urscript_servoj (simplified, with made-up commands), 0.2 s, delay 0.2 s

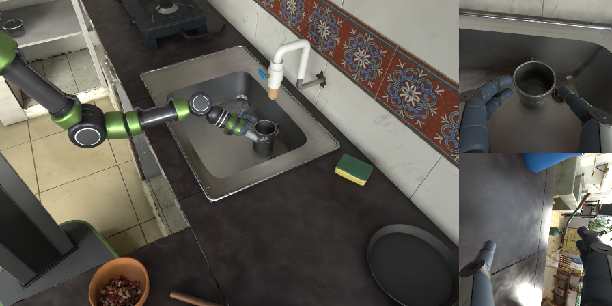R joints 0 16 110 0 -111 0, 665 -221 1036, 82 0 -57, 57 0 82, 126, tips 0 -75 146, 12 74 147, -12 74 147. L joints 61 16 79 47 -48 60, 443 791 909, 28 77 -58, 94 -34 0, 73, tips 0 45 145, 12 -45 147, -12 -45 147. Torso joints 656. Camera 937 120 1740, -45 48 -76, 73 69 0
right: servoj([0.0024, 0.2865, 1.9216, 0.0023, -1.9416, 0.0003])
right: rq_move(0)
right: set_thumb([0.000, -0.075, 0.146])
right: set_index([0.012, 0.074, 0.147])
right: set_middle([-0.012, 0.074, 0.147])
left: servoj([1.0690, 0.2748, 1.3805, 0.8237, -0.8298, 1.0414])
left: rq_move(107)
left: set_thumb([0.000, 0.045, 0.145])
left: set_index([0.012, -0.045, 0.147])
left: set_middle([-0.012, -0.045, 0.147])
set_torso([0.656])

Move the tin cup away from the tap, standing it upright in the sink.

left: servoj([1.0770, 0.3586, 1.1677, 0.9269, -0.7534, 0.8946])
left: rq_move(154)
left: set_thumb([0.000, 0.036, 0.145])
left: set_index([0.012, -0.038, 0.147])
left: set_middle([-0.012, -0.037, 0.147])
